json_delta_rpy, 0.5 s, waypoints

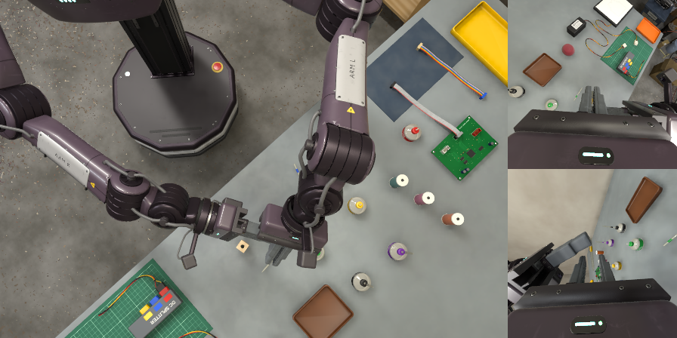R 622 319 202, 35 91 -23, 12 -28 -95, 24. L 659 315 221, 52 -35 -78, -35 -92 18, 4. Camera 607 281 994, -15 1 -99, 8 100 0

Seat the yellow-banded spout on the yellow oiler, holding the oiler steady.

{"right": {"position": {"x": 0.4, "y": -0.2, "z": 0.7}, "rotation": {"roll": 0.0, "pitch": -0.1, "yaw": -0.1}, "grip": 0.00}, "left": {"position": {"x": -0.1, "y": 0.2, "z": -0.1}, "grip": 0.00}}
